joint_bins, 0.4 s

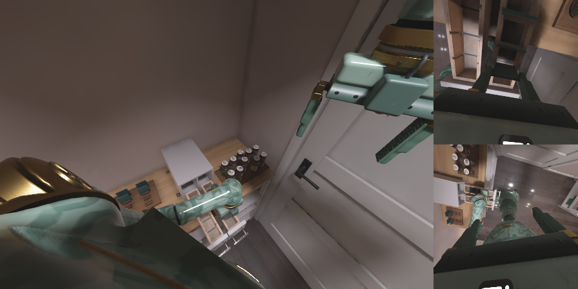R joints 124 20 -93 100 -94 114 -137, 346 -42 1492, 0 0 -100, 0 -100 0, 110. L joints 7 12 -35 92 49 -111 134, 326 132 967, 1 1 -100, 89 -45 0, 55. Torso joints 619. Base. Head 32 45. Camera 83 43 1661, 61 37 -70, 52 -85 0

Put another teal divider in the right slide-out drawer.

128 128 128 128 128 128 128 255 129 128 126 121 124 137 124 109 128 128 128 128 128 128
